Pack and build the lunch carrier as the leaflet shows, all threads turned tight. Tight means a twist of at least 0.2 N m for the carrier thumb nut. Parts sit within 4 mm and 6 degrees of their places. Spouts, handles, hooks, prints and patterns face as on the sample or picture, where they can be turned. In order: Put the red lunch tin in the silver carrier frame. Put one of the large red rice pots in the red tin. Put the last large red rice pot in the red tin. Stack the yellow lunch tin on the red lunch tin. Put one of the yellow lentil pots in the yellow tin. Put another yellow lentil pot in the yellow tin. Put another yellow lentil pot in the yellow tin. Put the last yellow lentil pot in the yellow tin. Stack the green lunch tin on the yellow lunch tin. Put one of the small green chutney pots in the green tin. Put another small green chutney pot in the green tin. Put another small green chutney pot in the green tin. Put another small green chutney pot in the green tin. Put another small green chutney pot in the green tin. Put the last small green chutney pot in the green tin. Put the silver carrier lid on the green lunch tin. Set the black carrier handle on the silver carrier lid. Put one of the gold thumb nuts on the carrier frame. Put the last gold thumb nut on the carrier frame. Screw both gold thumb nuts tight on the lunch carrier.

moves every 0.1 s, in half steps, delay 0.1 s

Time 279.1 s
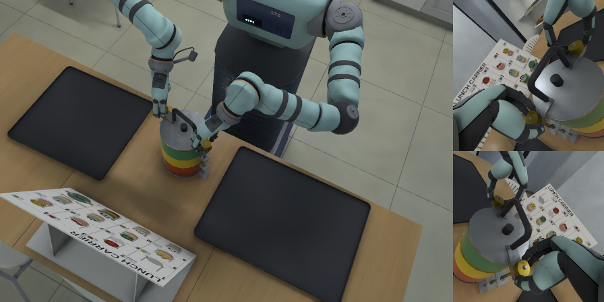C560 R473736421500600500486500401025t511522604i520559605m506559605e429683502 L503736394501600500579499561025t515479604i520441605m505441605e593718408

R500496502500464500500t501504500i499500500m500495500 L502496502498416502500t497495500i500504500m501505500
R502496502500476500500 L502496502500444502500m501500500
R502496502500496500500t501499500m499500500e502496498 L502496502500490500500t499500500i500499500m500501499
R504496502500516500500t501505499i500495499m499498499 L504496502500534500500t501494498i500501499m500504498
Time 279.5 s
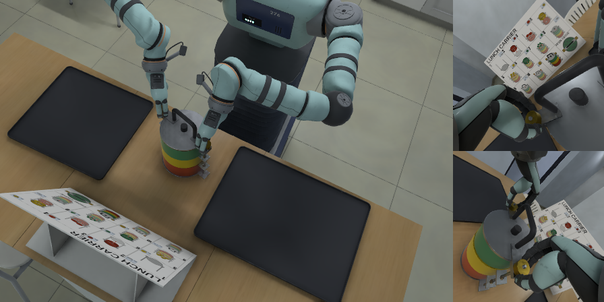C560 R472736421500600500509500400022t512524605i520560605m506557606e428685505 L503736394500600499539500592022t512477605i520444605m506441606e586709408

R504496500500532500500t501510497i500493499m499495498 L506496501502570500500t502490497i499504499m499508498
R504496500500542500500t501511497 L504496500502594500500t502489497
R504496502500546500500t502511497i499494499m500495498 L502496502500604500500t500491497
R504496502500544500500t502508498i499496499m500497499 L504496500500602502500t498493498m500505498
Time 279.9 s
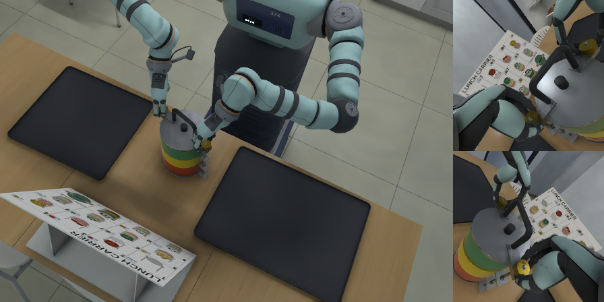C560 R473736421500600500483500401020t511524604i521558605m505556605e429683503 L503736394501600500582499557019t516475604i519444605m505443605e592716408

R502496500500536500500t501502500i500499500m500499500 L504496500500582502500t498498500i501500500m501501500e493530507
R502496500500526502500t501499500i500501500m500502500 L502496498500560502500t497502500i500498500m501499500
R502496502500514502500t501498500i500502500m500503501 L502496500500534500500t497503500i500496500m500498500
Rt501498500i500502500m500504500 Lt497503500i500497500m500498500
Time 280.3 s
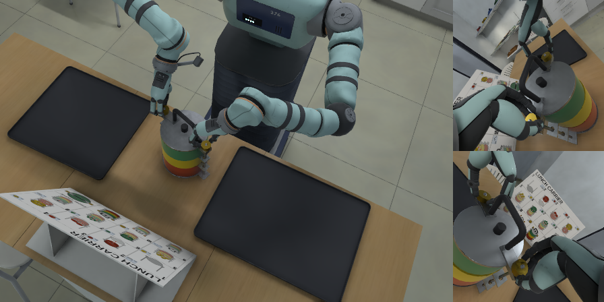C560 R473736421500600500460500408021t511523604i521559605m505555605e432680498 L503736394500600500600500505019t518475604i520444605m505442606e592722409

R502498500 L502498500
hold
Ri500499500 Lt499500500
R504496502 L502498500
R508498503 L502498496
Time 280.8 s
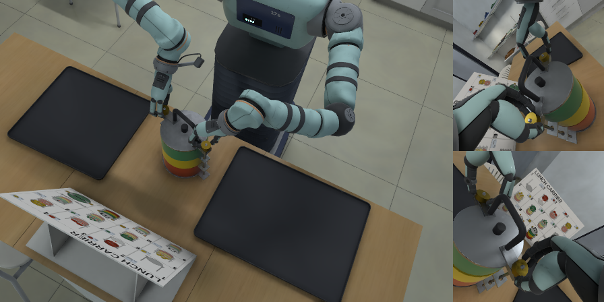C560 R473736421500600500460500409025t511522604i521560605m505558605e432680498 L503736394500600500600500503023t516477604i520442605m505441605e591722409

R510498501500496500500t501499500 L503496494500490500500
R506498501500488500500 L500496498500470500500
R502498502500476500500 L500496502500444500500
R500496504500466500500t500499500m500500501 L502496504500418500500
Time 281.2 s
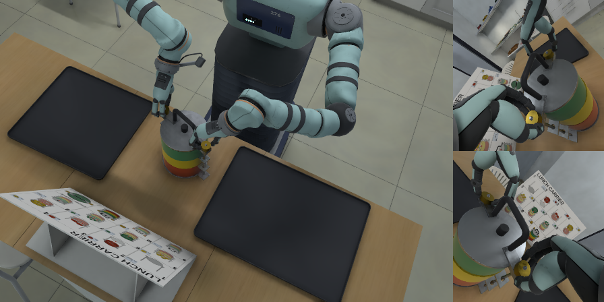C560 R474736421500600500464500407025t512521604i521559605m505559605e432680498 L503736393500600500599500513024t515478604i520442605m505441605e592721408

R500496502500460500500t500499500 L502496504498404500500e490472497
R500498502500458500500 L500496502498398500500
R500498502498462500500t501505500i499495500m501496500 L500496502500406502500t498497501i500499501m500506500
R500496502498470498500m501495500 L502496502500426502500
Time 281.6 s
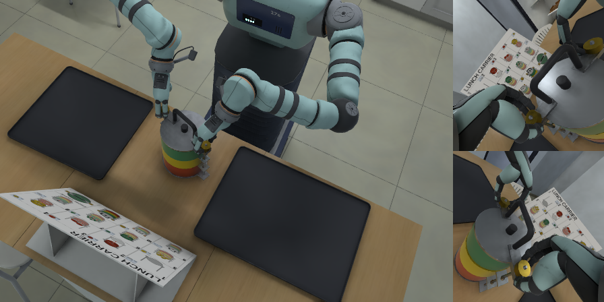C560 R474736421499600500492500400026t512520604i521559605m505559606e429683502 L503736393501600500568499573024t515478604i520442605m505440606e590714408

R502496502500480498500i500499500m500495500 L502496502500462502500t498501500
Rt500501499i500497499m500498499 L502496502500510500500t500495498i500503499m500502498
Rt500508498i499494498m500496498 L504496502500552500500t502488496i499506498m500505497
Rt500511497i499492498m500495497 L504498502502584500500t503483495i499508498m500507497
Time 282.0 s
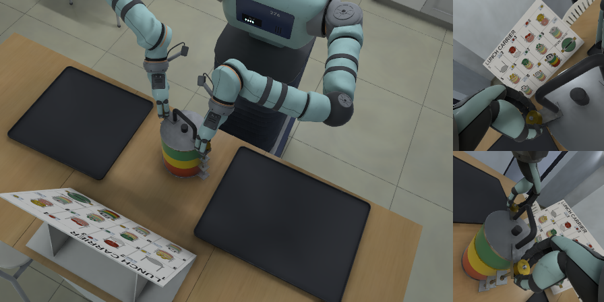C560 R473736421500600500508500400022t513523605i520559606m505556606e428684504 L503736393500600500546500589023t513478605i520441606m505443606e587710408

R504496502t501512496i499492498m500494497 L504496502502602500500t501485495m500507497
Rt501513496i499492498 L502496502500606502500t499486496
Rt501507498i499496499m500497499 L502496502500596502500t498493498i500504499m500504498e495534506
Rt500501500i499500500m500500501 L502496500500576502500t497501500i500499500m500501500
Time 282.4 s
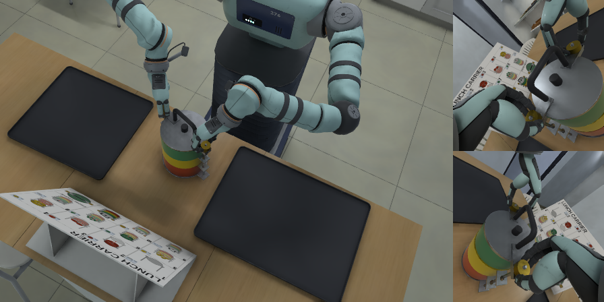C560 R474736421500600500507500400020t512524604i520557605m505555605e428684504 L503736393501600500592499538018t519474604i519444605m505443605e593719408

Rt500499500i500501500m500501500 L504496500498540500500t497503500i500497500m500499500
Rt500498500i500501500m500502500 L504496500498492500500t496504500
Rt500498500i500501500 L504498500500450500500t497502500i500498500m500499500
L502498502500416498500i500501500
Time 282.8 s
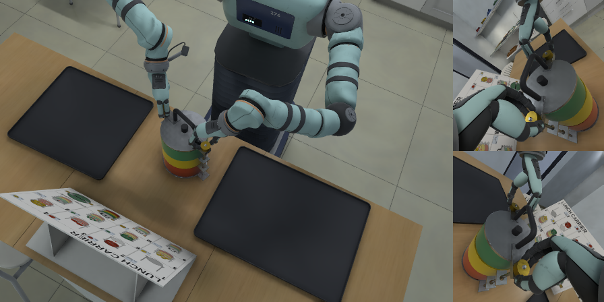C560 R474736421500600500507500400023t513522604i520559605m506557605e428684504 L503736393500600500599500510022t518476604i519442605m505441605e592721408

Rm500501500 L502496502500398500500i500501500e490470497
Rt500499500m500502500 L502496502500394500500
Rt500504500i500494500m500495500 L500496502500404502500t496498501i500498501m501500500
Rm500495500 L502496502498424502500
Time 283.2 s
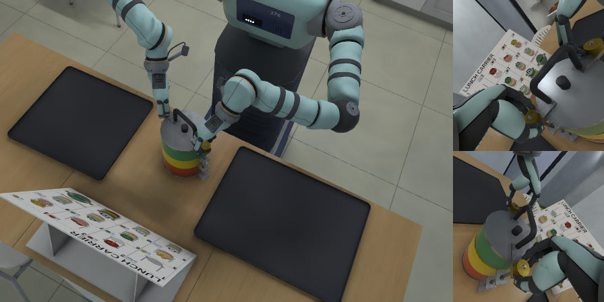C560 R474736421500600500507500400025t512521604i520560605m506558605e428684504 L503736393501600500569499572024t516477604i520442605m505440605e591714408

Ri500499500 L504496502498460500500
Rt500501500i499497499m500499499 L502496502500508500500t499497499i500503499m500503499
Rt501508498i499494498m500497498 L502496502502552500500t501491497i500506498m500506498
Rt501511497i499492498m500495498 L504496502500584500500t502486495i499509498m500509497
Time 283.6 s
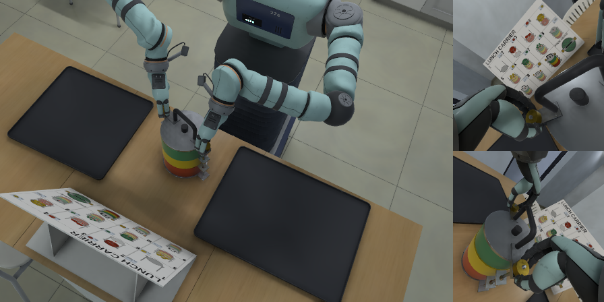C560 R474736421501600500507500400021t512523604i520558606m506555606e428684504 L503736393500600500545500589023t513476605i520440606m505440605e587709408

L504496502500602500500
L504496502500608500500t499487496
Rt501506499i499496499m500498499 L504496500500596502500t498493498i500503499m500504499e495536506
Rt500501500i500499500m500500499 L502496500500576502500t497501500i500499500m500499500
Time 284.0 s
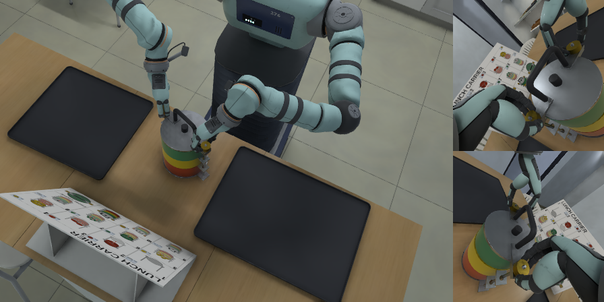C560 R474736421500600500507500400019t512524604i520557605m506554605e428684504 L503736393501600500593499538017t518473603i519444605m505442605e594718408

Rt500499500i500501500m500501500 L502496498500550500500t497503500i500497500m500498500
Rt500498500i500501500m500502500 L502496500500524500500i500496500
Rt500497500i500502500 Li500499500
Rt500498500i500501500 L502498500t498500500
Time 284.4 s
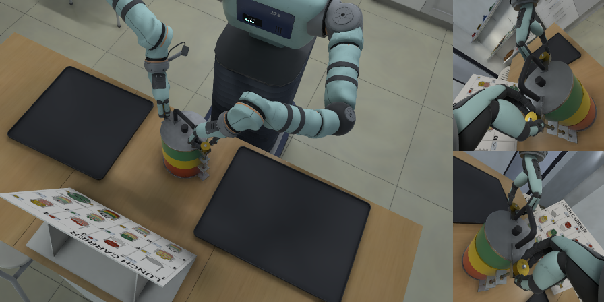C560 R474736421500600500507500400022t512523604i521559606m506556605e428684504 L503736393500600499600500499021t518475604i519443605m505440605e591721408

Rm500501500 Lt498500500
R504496502i500499500m500502500 L502496500
R506496503t500499500 L500496498
R508496503 L500496496500490500500
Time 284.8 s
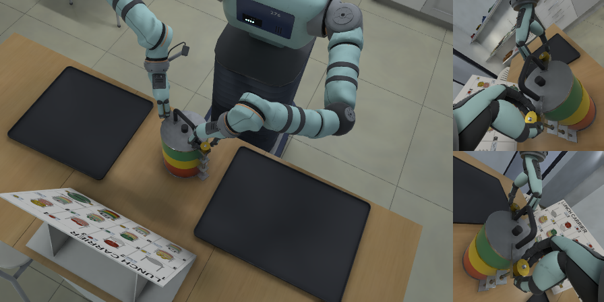C560 R474736421500600500507500400025t512521604i521560606m506558605e428684504 L503736392500600499600500499022t516476604i519443605m505440605e591721408

L502496498500468500500t499499500m500501500
R502496502500502502500 L502496500500442500500m500502500
L502498502500418500500
R502496502500502500500 L502498504500402500500i500501500m500501500
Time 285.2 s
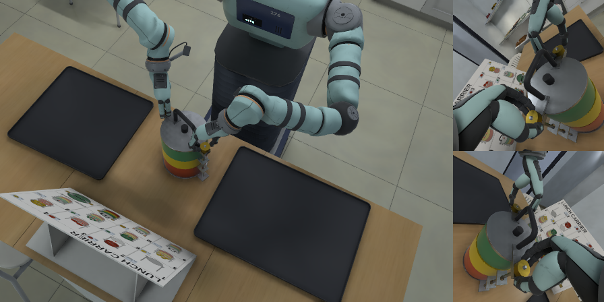C560 R475736421500600500506500400026t512520604i521559606m506559605e428684504 L503736392500600500595500530023t515477604i520442605m505440605e593719408

R502498502500504500500 L500496504500396500500t500498500m500501500e472464501
R502498502500504500500t501504500i499493499m500495500 L502494502500404502500t498497499i500501500m500502499
Ri499498499 L502496502500426502500t499492498i500504499m500505498
R502496500500502500500t501504500m499500500 L502496502500462500500t500486496i499507499m500508498
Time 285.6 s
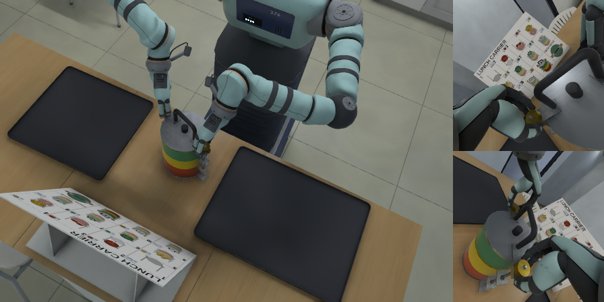C560 R474736421500600500504500400024t512522604i521558606m506558605e428683504 L503736392500600500552500586022t513476604i520442605m505441605e589711408

R502496502t500501500i499498500m499499500 L502496502500510500500t502491498i499504499m500505499
Rt501507498i499494499m499496498 L504496502500552500500i499504499
Rt501512496i499491498m500492497 L504496502500584500500t503490498i499504499
Rt501515495i499490497m500492497 L504496500502602500500i499506499
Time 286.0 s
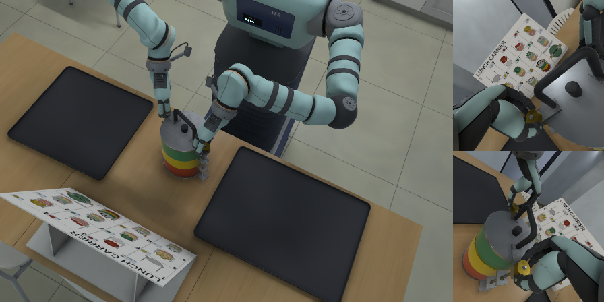C560 R474736421500600500503500400021t512523604i520558606m505557605e428683504 L503736392501600500565500576020t515475604i520442605m505442605e589711408

L502498502502608500500t498491498
Rt501508498i499495499m500497499 L502496502500598502500t497496498i500503499m500503499
Rt501500500i499500500m499500500 L502496500500576502500t497501500i500499500m500501500
Rt500498500i500501500m500501500 L504498498500540502500t498503500i500497500m500499500
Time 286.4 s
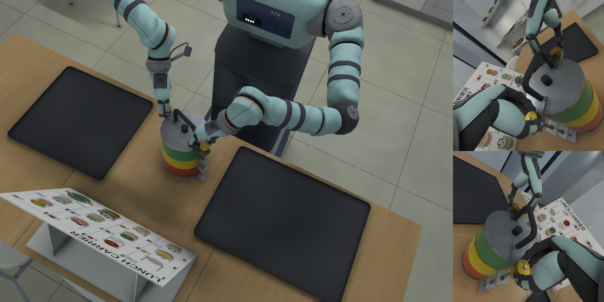C560 R474736421500600500503500400020t512524604i520558605m505556605e428684504 L503736392500600500599500511017t519473604i520444605m505442605e593719408

Rt500498500i500501500m500502500 L504498500500492500500i500496501
L502498502500448498500m500499500e508498499
Rt500499500 L502496502500416498500i500499500
L502496502500398500500t499500500i500501500
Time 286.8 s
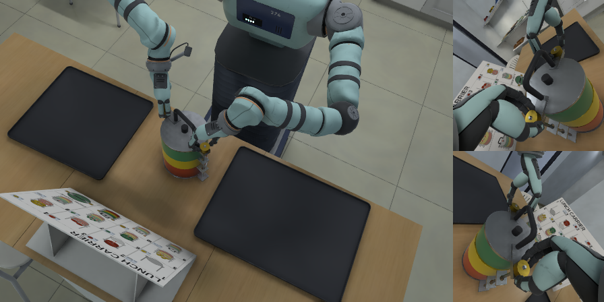C560 R475736421500600500503500400024t512522604i520559605m505558605e428683504 L503736392501600500596499528023t517476604i520440605m505440605e593719408

L502496504498394502500i500502499
Rt501503501i500494500m501496501 L500496504498402502500t496498501i500499500
L500496502500422502500t497497499i500502499m500503499
Rt500504500i500499499m500495500 L502496502500460500500t498491497i499505499m500506498
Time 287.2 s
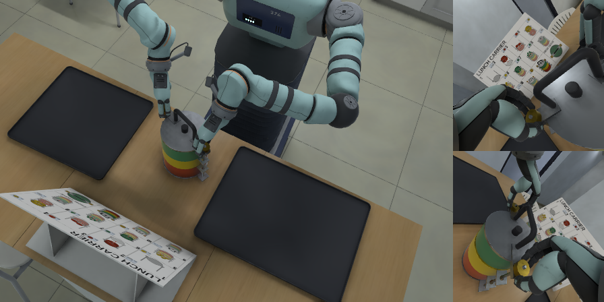C560 R474736421500600500503500400023t512522604i520558606m505557606e428683504 L503736392500600499552500585024t515476604i520440605m505439605e590710408

Rt500503499i499497499m500499499 L504496502500508500500t501488496i499507499m500507498
Rt501509497i499494498m499496497 L504496502500552500500
Rt501511497i499492499 L504496500502586500500e534552498
Rt501510497m500495498 L504496500502602500500i499507499
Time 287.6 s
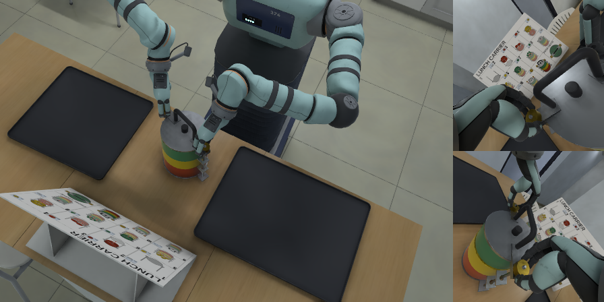C560 R474736421500600500503500400020t512524604i520557605m505555605e428683504 L503736392501600500565500576020t516474604i520441605m505441605e590710408

Ri499493498 L502496502500608500500t498493498i500505499m500504499
Rt501506499i499496499m500498500 L502496502498600502500t497496499i500503499m500502499
Rt500501500i500500499m499500500 L502496500500578502500t498501500i500499500m500501500
Rt500499500i500501500m500501500 L504496498500550500500t498502500i500497500m500499500
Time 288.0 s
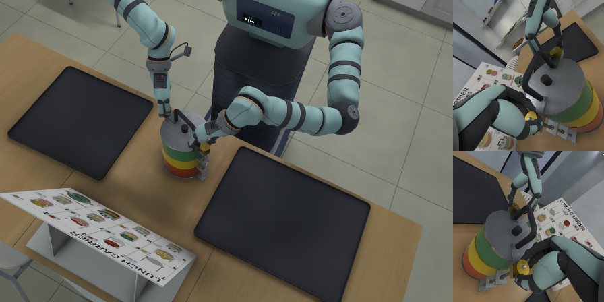C560 R474736421500600500503500400020t512524604i521558606m505555605e428683504 L503736392500600500599500511017t519472603i520444604m505441605e593718408

Rt500498500i500501500m500502500 L504498500500522500500i500496501
Rt500498500i500501500 L502498502500506500500i500498500
Li500501500
Li500501500
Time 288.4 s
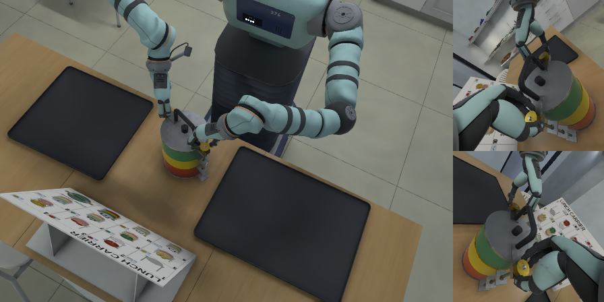C560 R475736421500600500503500400024t512522604i521559606m505557605e428683504 L503736392500600500600500495022t517475603i520441605m504440605e591719408

Rt500499500 L500496500t499500500i500501500
R504498502i499500500m500501500 L498496498
R506498503t501498500 L498496496500490500500
Rm500501500 L500496498500468500500m500502500
R502496502500502500500 L502496500500442500500t498498500
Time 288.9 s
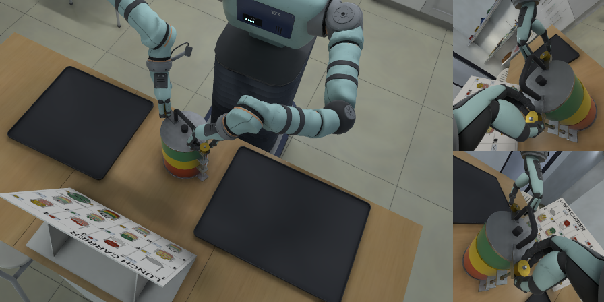C560 R475736421500600500503500400026t512521604i520560605m505558605e428683504 L503736391500600500600500498023t518476604i520442605m504440605e591719408

R502496502 L502496502500418500500t498497500e508488497
R502496502500502500500 L502496504500402500500
R502496502500504500500 L500498504500396500500t499496499
Rt500505500i500495500m500495500 L500496502500404502500t497498500m501501500
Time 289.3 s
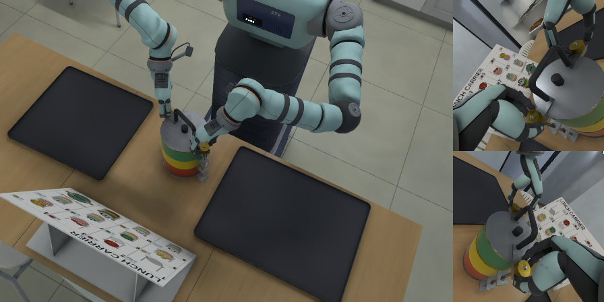C560 R475736421500600500502500400027t513519604i520560605m505559605e429683503 L503736391501600500585499553022t516476604i520441605m504441605e593715407

R502498502500502500500 L500496502498424502500t498493498i500504499m501505498
R502498502500506500500i500499500m501500500 L500496502498460500500t501486496i499507499m500507498
R502498502500514500500t499500500i500498499m500499499 L502496502500510500500t503485496
R502496500500524502500t500506499i499495499m500496499 L502496502502554500500t504489497i499504499m500504499
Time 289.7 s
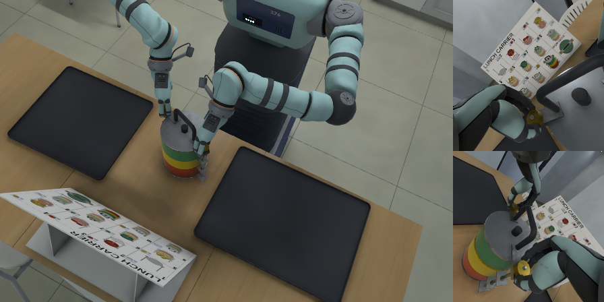C560 R475736421500600500499500400022t513522605i520558606m505557606e429683503 L503736391500600499545501589021t512476604i520442605m505443605e587707408

R504496500500534502500t501512497i499492498m500492498 L504496502502584500500i500505499m500504499
R504498502500540500500t502512497m500494498 L504498502502602500500
R502498502500542500500t503512497 L502496502500608500500t500491498
R502496502500538500500t502507498i499497499m500497499 L500496502500600502500t498496499i499504499m500502499e487534507
